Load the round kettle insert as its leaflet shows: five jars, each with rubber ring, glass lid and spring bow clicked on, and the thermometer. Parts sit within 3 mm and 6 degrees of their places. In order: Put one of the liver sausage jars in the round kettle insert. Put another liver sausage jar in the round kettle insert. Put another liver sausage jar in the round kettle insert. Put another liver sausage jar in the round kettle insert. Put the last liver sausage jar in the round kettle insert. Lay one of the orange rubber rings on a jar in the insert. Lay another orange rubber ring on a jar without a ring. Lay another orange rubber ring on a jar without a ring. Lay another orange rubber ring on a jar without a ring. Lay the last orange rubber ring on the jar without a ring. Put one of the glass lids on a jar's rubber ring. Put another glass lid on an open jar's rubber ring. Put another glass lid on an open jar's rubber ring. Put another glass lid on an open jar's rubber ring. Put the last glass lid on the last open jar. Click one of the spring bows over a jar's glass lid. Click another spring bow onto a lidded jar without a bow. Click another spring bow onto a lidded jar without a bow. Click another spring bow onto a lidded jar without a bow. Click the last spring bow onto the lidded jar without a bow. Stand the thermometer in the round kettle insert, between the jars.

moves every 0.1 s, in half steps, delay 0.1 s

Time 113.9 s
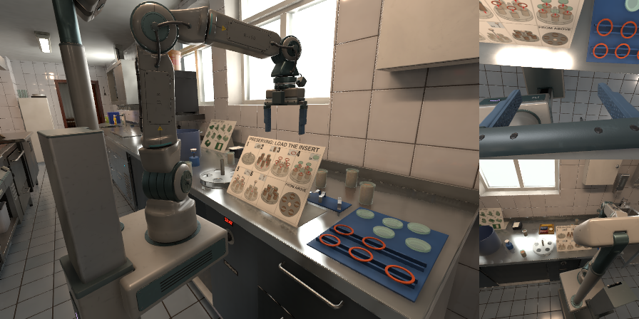C514 R534523426500600500573500432110e452457394

hold
B505500494
B519500479
B535499461
B545498449
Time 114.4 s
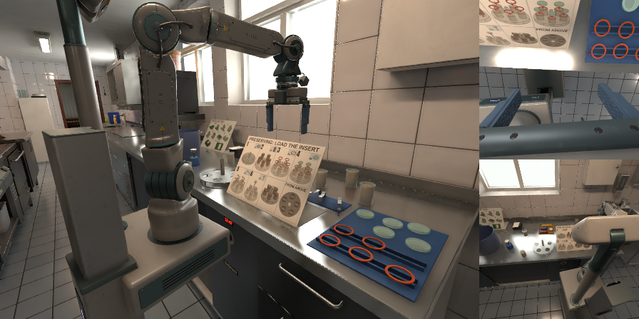C514 R538523425501600501571500429110e454457396

R504502501 B543498450
B532499463
B515500484
R496498500
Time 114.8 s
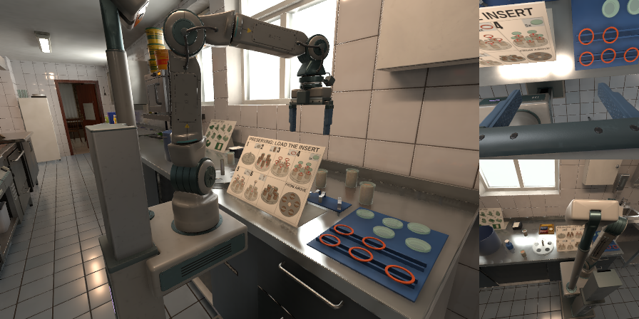C514 R554523423500600500561500421110e466457405

hold
hold
hold
hold
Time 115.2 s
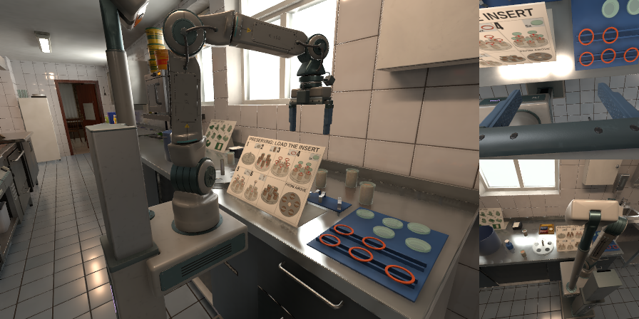C514 R553523424500600500561500421110e467457405

hold
hold
hold
R490504510500498500466
R476508526500496500500
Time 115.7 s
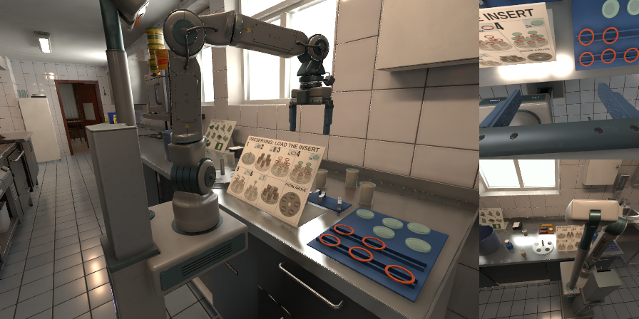C514 R553523424500600500562500421110e467457405

R455516550500490500500
R434524571500486500500
R420528588500484500500
R414528594500482500500
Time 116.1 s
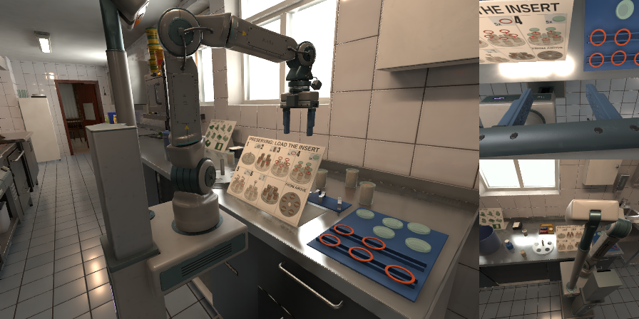C514 R544526433500600500566500425076e464458399

R412530597500482500500
R411530599502482501500e502502492
R410530598502482501500e510500503
R411528599502482501500e511496518
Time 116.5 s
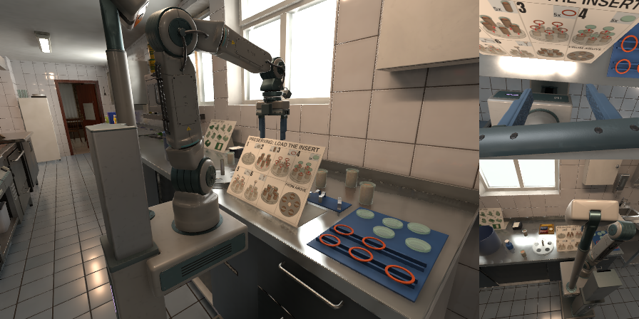C514 R527532453501600500575499434076e462459395

R411530599499482502500e512494532
R411530599499482502500
R411530599502480501500
R411528599502480501500
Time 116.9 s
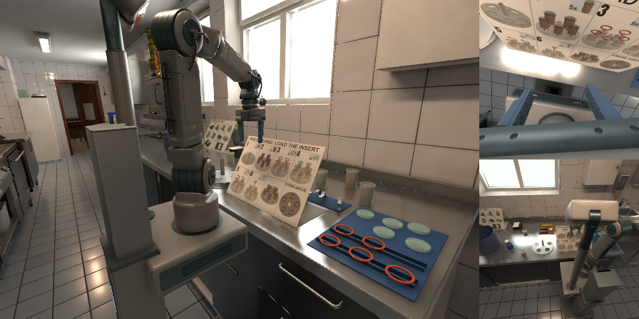C514 R508539474501600499583499444076e464458401

R410528601502482501500
R412528602502482501500
R410530601501482503500
R410528601501482503500
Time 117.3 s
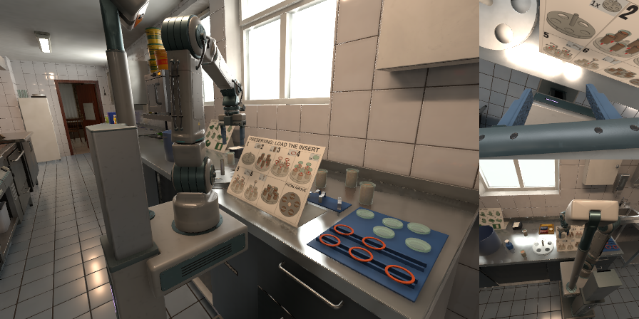C514 R490544494501600500590499456076e465457415

R410530601502482501500
R412530602502480501500
R410530601502482501500
R412530602502482501500
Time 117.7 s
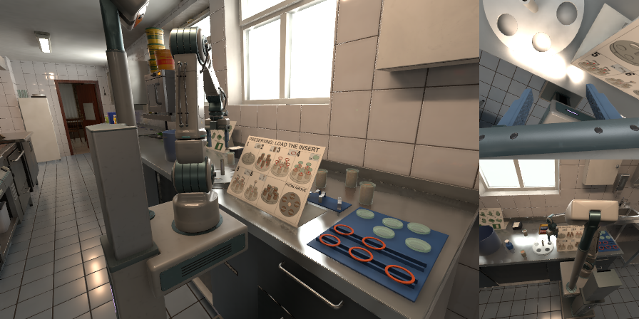C514 R472550515501600500595499469076e463458434

R412530602502482501500e470530598
R411532599502482501500
R410534601502482501500
R413534600502482501500
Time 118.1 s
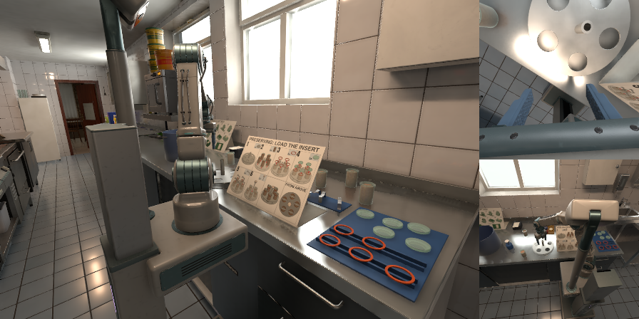C514 R453557535500600500598500481076e458464454

R415536601500480500500
R413538600500480500500
R414542598502482501500
R419546594502484501500
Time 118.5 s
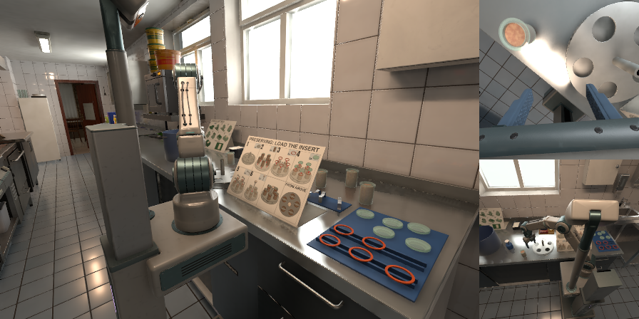C514 R435564556501600499600499494076e450477474

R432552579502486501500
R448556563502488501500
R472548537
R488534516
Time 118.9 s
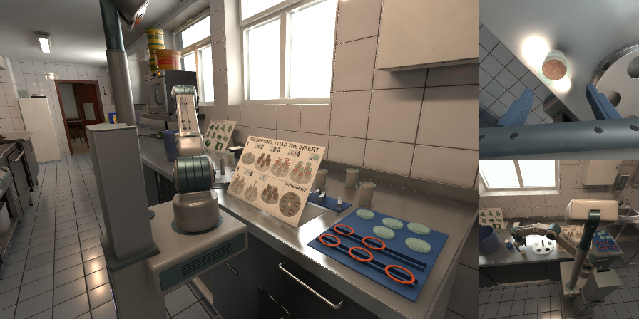C514 R421574572500600499600500505076e443494490

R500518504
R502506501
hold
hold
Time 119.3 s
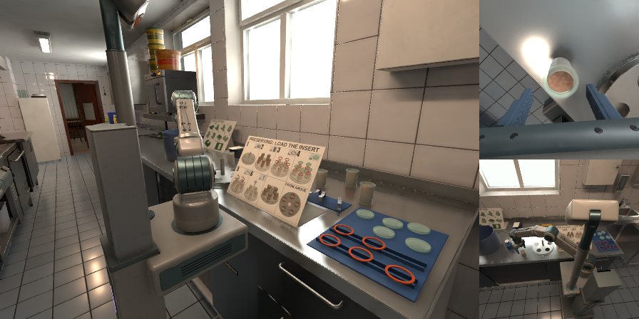C514 R419579574500600500600500506076e442498492

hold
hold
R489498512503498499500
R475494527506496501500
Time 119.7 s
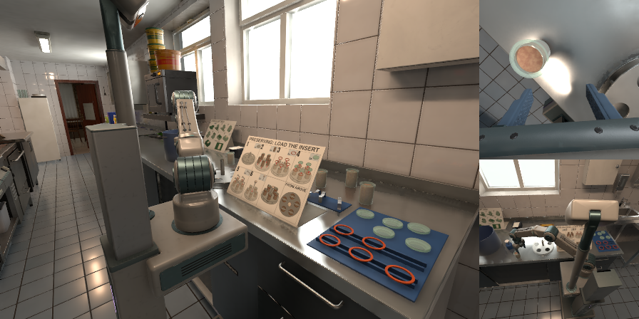C514 R419579574500600500600500506076e442498492

R456490544511494501500
R449490554513494501500
R460504542
R481518521504498500500
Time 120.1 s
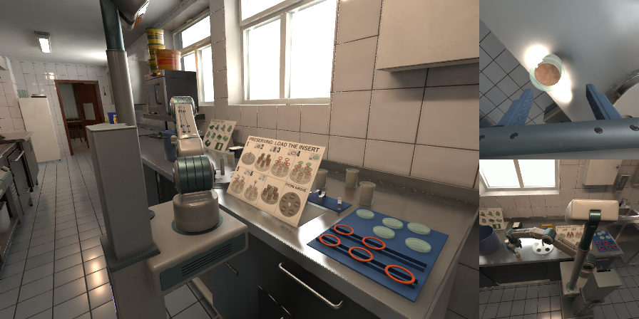C514 R412577583499600507600500509076e438505496

R496516507
hold
hold
hold
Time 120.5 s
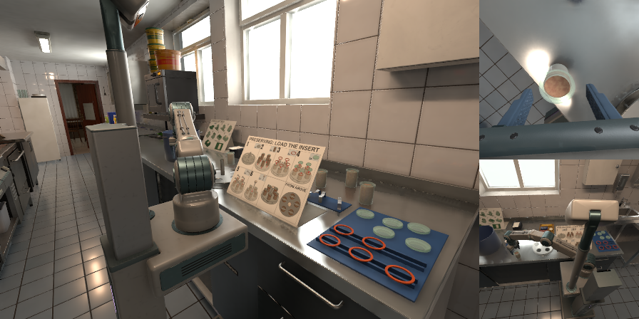C514 R409580585499600508599500510076e436509497

R499510502
R496520502
R496536502
R497544501
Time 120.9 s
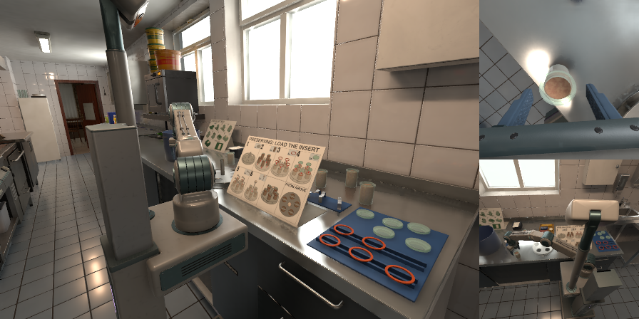C514 R409582586499600508599500510076e436510498

R500540500
R500526500500500500474
hold
hold
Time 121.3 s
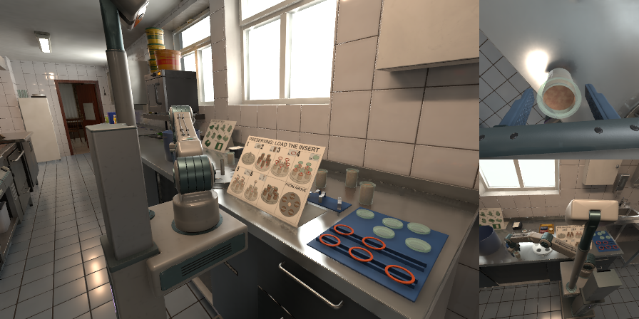C514 R408589586499600508599500510058e435513499

hold
R500500500
R500488500500500500490
R501472498
R510444490
R525426480
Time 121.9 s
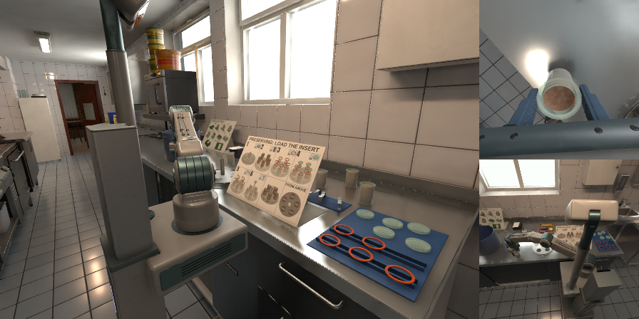C514 R408588586499600508599500510057e435512499

R552426458502502501500
R574442439
R591454425e546396432
R595464423
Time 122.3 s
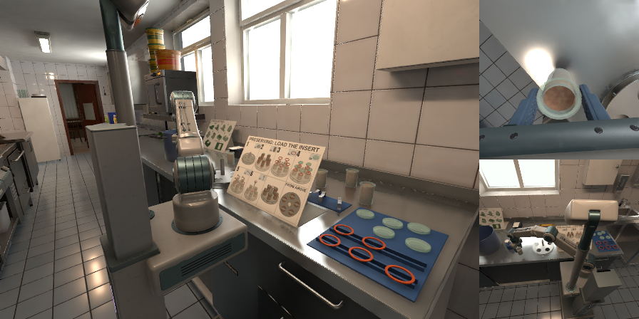C514 R418574578499600509600500509057e442495490

R596470421
R596474421498502499500
R593482422
R585494428
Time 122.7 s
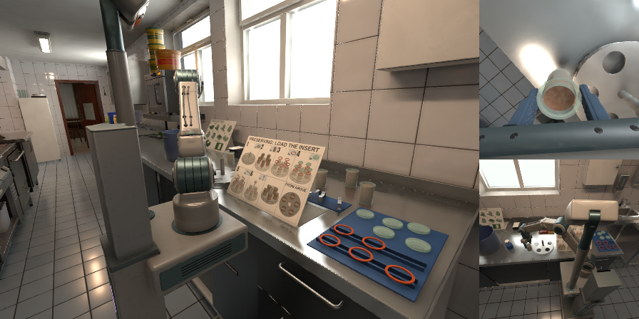C514 R437568562499600509600500509057e452478475

R566516445
R544534463
R522538482
R507528492
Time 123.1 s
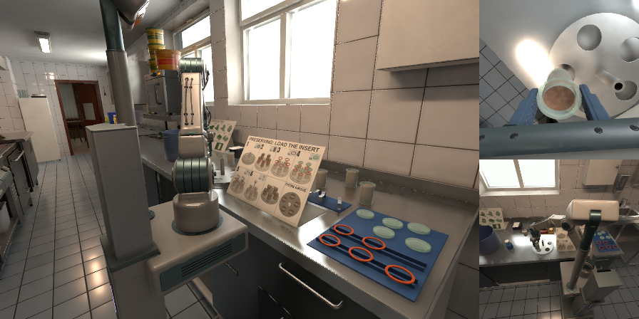C514 R451571550499600509600500508057e458471467

R502514497
hold
hold
hold
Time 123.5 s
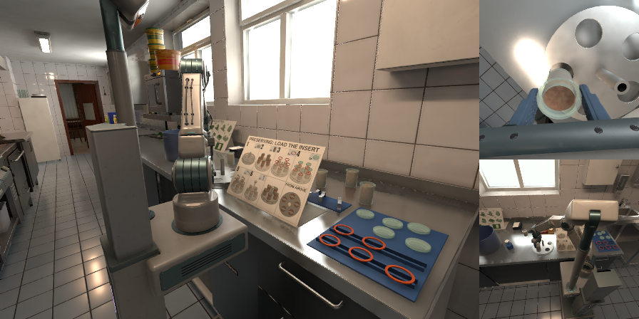C514 R452575549499600509600500508057e458472468

R504504505
R507512508497502501500
R507522508
R503530506498500499500
R501528503
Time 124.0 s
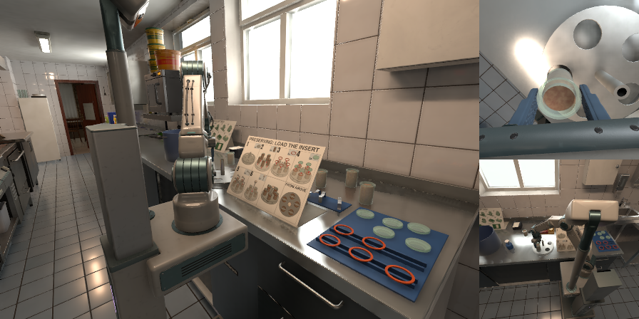C514 R453578550499600507600500507057e459474470

R500524500
R500526500
R501530498
R501528498
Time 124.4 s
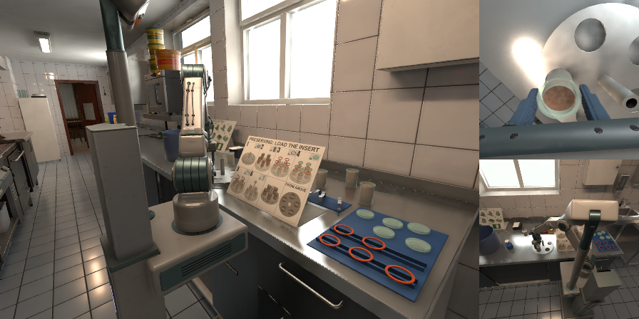C514 R453584551500600507600500508057e458476474

R501518498
R500508500
hold
hold
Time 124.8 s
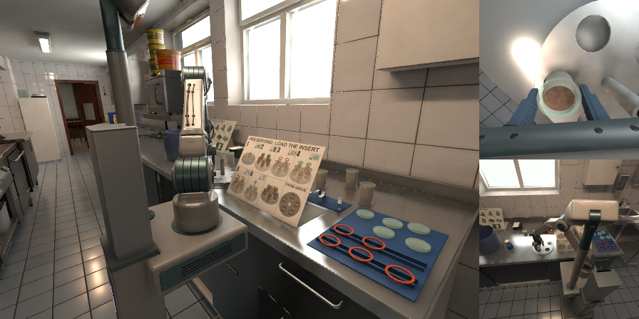C514 R454588550500600507600500508057e458477475

R500498500
hold
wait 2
R500500500500500500515
hold
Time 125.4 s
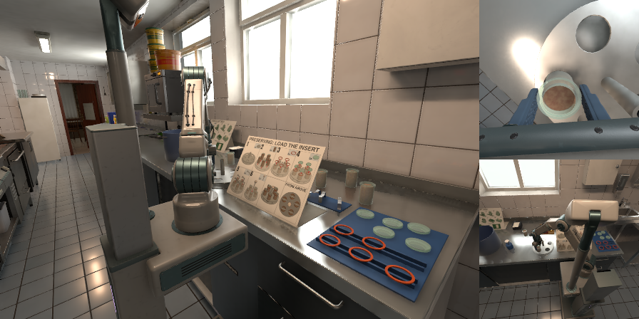C514 R454588550500600507600500508057e458477475

hold
hold
R500496500
R498484499
R499462502502500501500
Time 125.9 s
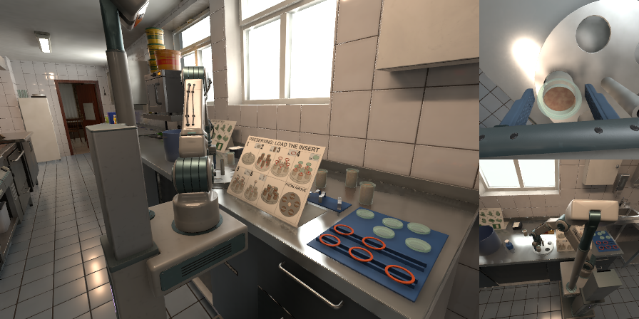C514 R453588551500600507600500508072e458477475

R502436508
R510426527506502501500
R521438565518504501500
R531458598527506501504
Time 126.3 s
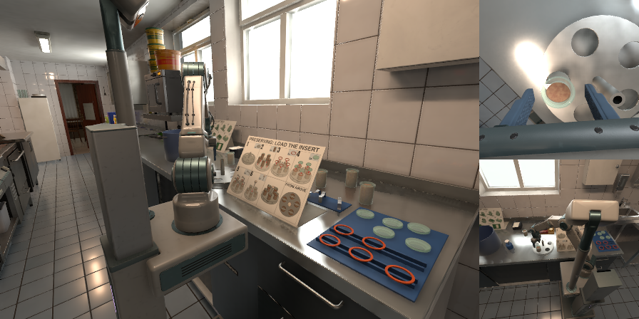C514 R455575555499599511600500507072e459474471

R539474621531506502500
R541482629533506503500
R542488632536508502500
R544492633536508502500
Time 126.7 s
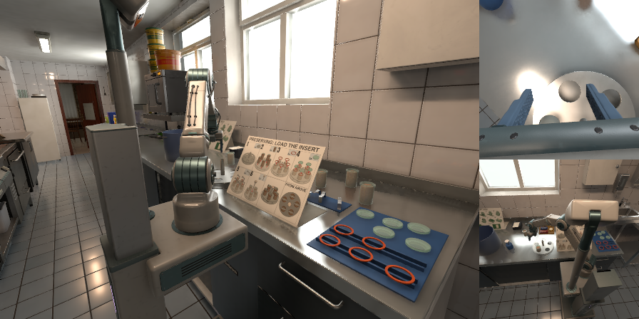C514 R463570579499595532600500503076e462479478

R544494633537508500500
R544496633537508500500
R542498632537508500500
R544500633538506498500
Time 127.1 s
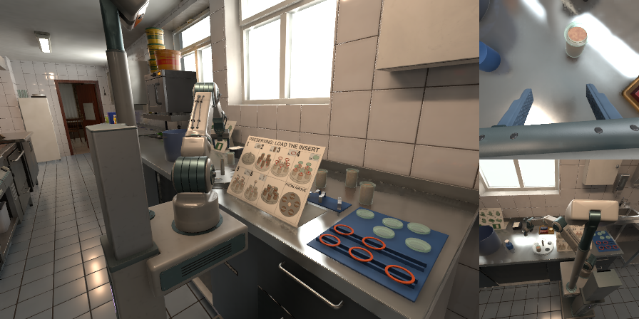C514 R472568607501584554600500497076e466490489

R545506631536506497500
R540516620533506498500
R532532594526506499500
R522542563520504498500
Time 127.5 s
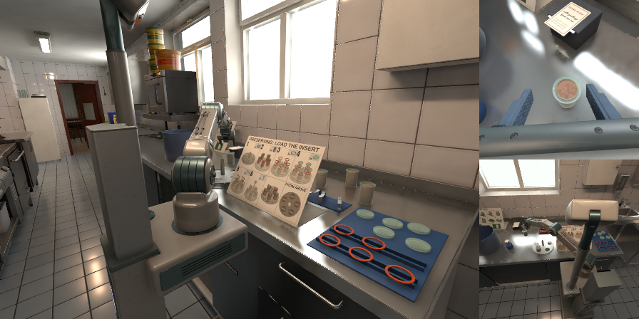C514 R480570632505570572600500493076e469510502

R512540532
R503528511
R502514501502502501500
R500504500
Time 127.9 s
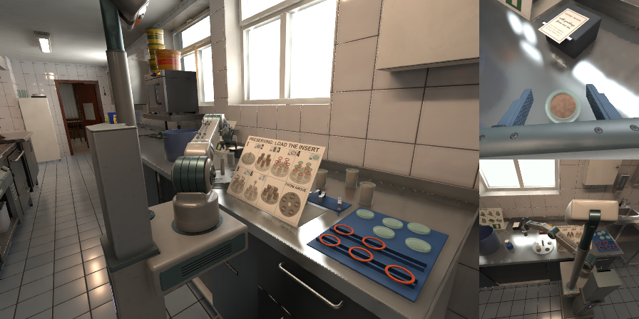C514 R482577638507565576600500491076e470523507

hold
hold
R502510501
R506520501
R508538502
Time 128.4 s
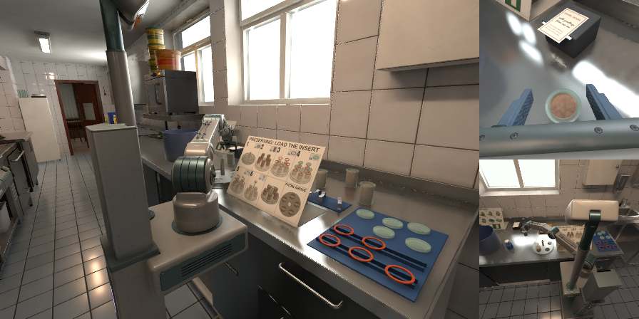C514 R482578638507565576600500491076e470524507

R505546503
R502540501
R500524500503498499474
R501510498
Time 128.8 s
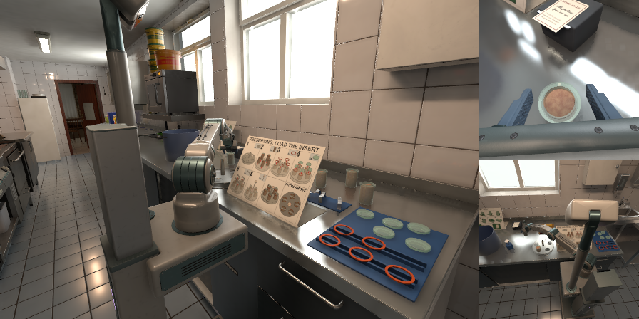C514 R484586639507565576600500491076e470528509

R500504500500500500500
hold
R498500499
R498486499
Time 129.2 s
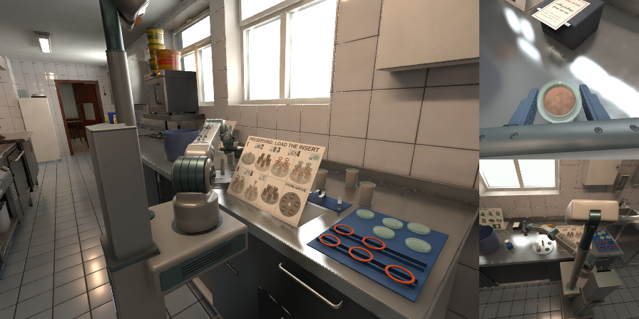C514 R484588639507564576600500491057e471529509

R498468496500502500490
R495440481500514500500
R493428457500530500500
R489438431500548500500
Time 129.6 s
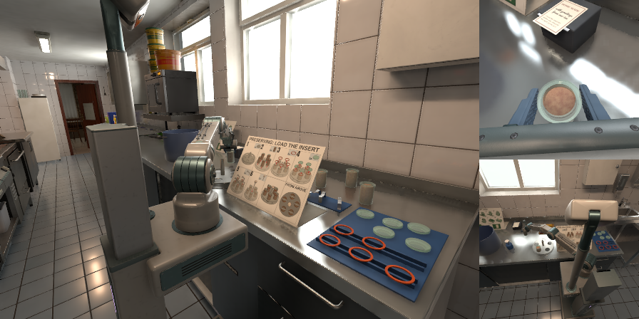C514 R483582637509565576599500488057e468523507

R488458412500564500500e359430457
R486470395498576499500
R486472379499586497500
R482474366501592498500
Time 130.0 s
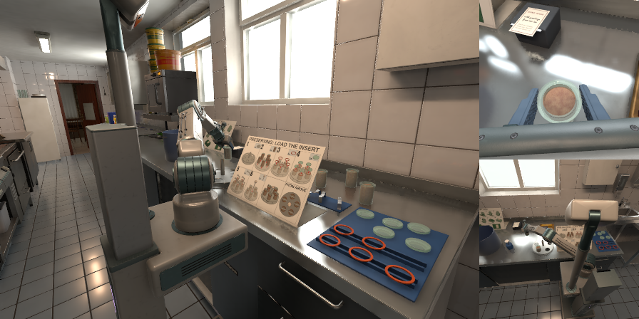C514 R480573621538565565586500449057e442509499

R476478360502596497500
R475484359501596498500
R470492359501594498500
R471506373499584497500
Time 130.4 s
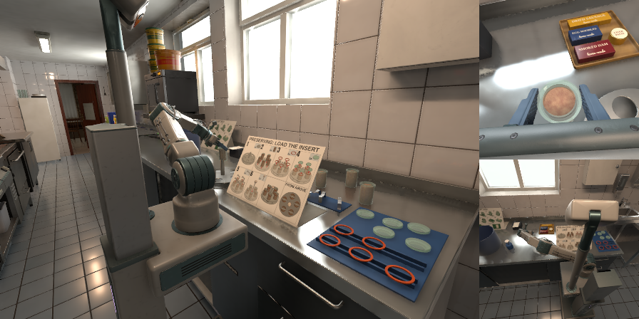C514 R476569593570565529538500407057e418512491

R475528398499568497500
R485540434498546499500
R494538467500524500500
R498526487
